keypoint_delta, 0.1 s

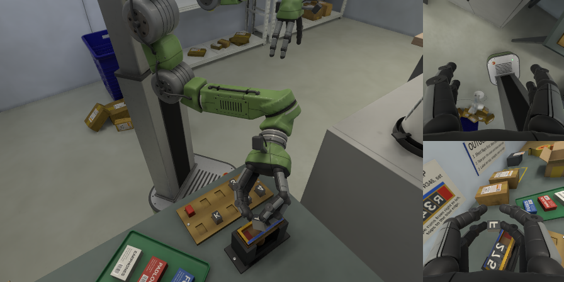R 71 451 252, -30 39 -87, -87 28 42, 20, tips 18 -18 146, 18 18 146, -18 19 147, -18 -19 147. L 240 367 835, 2 100 -8, -57 -6 -82, 126, tips 18 74 147, 18 -74 147, -18 -74 147, -18 74 147. Base. Camera 1416, -3 69 72, 100 5 0

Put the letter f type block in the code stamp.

R508499497468519517481515523t500500500i500500500m500489496r500511496 L500500500 B500500500
